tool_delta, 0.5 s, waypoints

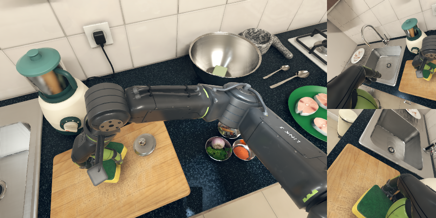R -159 462 163, 21 98 2, -97 21 -7, 47, tips 16 12 125, 21 75 126, 4 73 126, -13 69 122, -28 69 109. L -93 146 -34, 0 100 0, 89 0 -45, 96, tips 15 12 123, 21 -106 124, 4 -106 125, -13 -107 122, -28 -104 102. Camera 573, -2 82 58, 100 3 0

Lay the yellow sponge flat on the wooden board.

R499502507500500500485t500509499i500497500m500497499r500499500l500500500 L501501500500500500500
